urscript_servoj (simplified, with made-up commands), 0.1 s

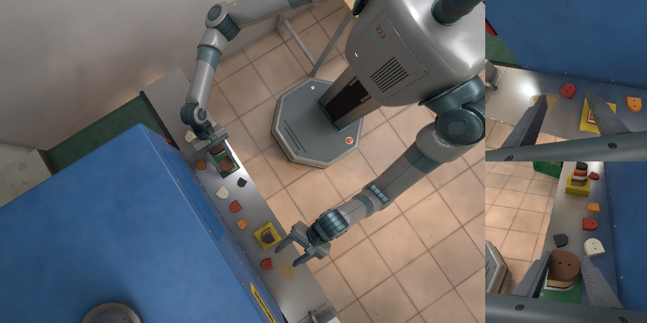R joints 51 30 -62 85 90 -62 -53, 640 -29 91, 0 69 -72, 100 1 0, 54. L joints 16 20 -3 123 3 -98 27, 632 380 162, 64 24 -73, 35 -94 0, 68. Torso joints 727. Base. Camera 640 79 1143, -6 -8 -100, -84 54 1
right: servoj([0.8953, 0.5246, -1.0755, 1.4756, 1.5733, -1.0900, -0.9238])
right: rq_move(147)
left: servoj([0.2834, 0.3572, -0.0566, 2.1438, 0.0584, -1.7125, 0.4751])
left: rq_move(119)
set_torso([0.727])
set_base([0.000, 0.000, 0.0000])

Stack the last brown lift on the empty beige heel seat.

right: servoj([0.8873, 0.5180, -1.0765, 1.4580, 1.5719, -1.0842, -0.9399])
right: rq_move(166)
set_base([0.000, 0.000, 0.0003])
